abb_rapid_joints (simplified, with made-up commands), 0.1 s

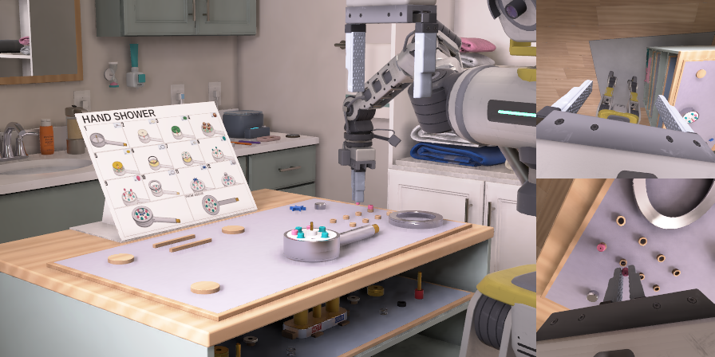R joints 63 138 -121 69 -47 57 -67, -151 -683 57, 0 0 -100, 36 93 0, 12. L joints 138 16 -107 80 135 -97 61, 401 44 378, 0 0 -100, 0 -100 0, 110. Torso joints 470. Base. Camera 1066 803 442, -54 -83 -18, -84 54 0
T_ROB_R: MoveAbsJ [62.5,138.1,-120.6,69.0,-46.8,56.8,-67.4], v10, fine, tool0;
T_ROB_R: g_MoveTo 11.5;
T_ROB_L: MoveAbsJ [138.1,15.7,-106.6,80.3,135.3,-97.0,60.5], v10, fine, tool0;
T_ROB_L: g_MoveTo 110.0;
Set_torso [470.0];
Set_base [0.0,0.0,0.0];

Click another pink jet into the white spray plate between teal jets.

T_ROB_R: MoveAbsJ [54.6,141.2,-113.9,77.2,-45.8,56.9,-63.0], v400, fine, tool0;
T_ROB_R: g_MoveTo 0.4;
T_ROB_L: MoveAbsJ [138.0,15.6,-106.6,80.2,135.3,-97.0,60.5], v10, fine, tool0;
